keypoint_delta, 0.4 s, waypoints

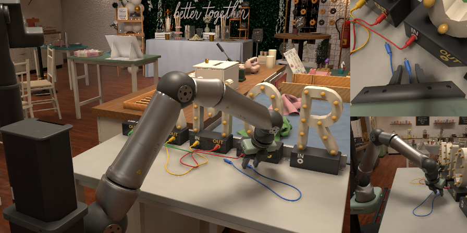R 261 537 1145, -14 87 48, 96 0 28, 34. Base. Camera 1353, 0 30 96, 100 1 0

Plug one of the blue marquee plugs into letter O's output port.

R500502503499500500499500500 B500500500
